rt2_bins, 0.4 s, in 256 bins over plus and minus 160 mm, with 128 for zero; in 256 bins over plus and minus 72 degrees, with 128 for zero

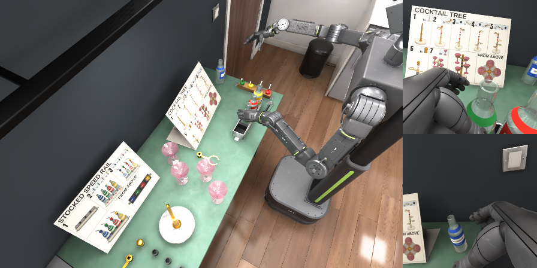R 664 -266 272, 13 76 -64, 98 -17 0, 81, tips 13 -11 103, 18 88 105, 3 90 105, -10 90 102, -23 85 87. L 511 110 149, 33 -65 -68, -89 -45 -1, 81, tips 13 10 103, 17 -89 104, 3 -89 106, -10 -87 102, -23 -85 87. Base. Camera 303 946 1205, 29 -46 -84, -87 -49 -3

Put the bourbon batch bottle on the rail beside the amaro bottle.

0 128 128 128 128 128 128 0 128 128 128 128 128 128 128 128 128 128 128 128 128 128 128 176 105 162 123 126 128 0 128 128 128 128 128 128 128 128 128 128 127 128 128 128 128 128 128 128
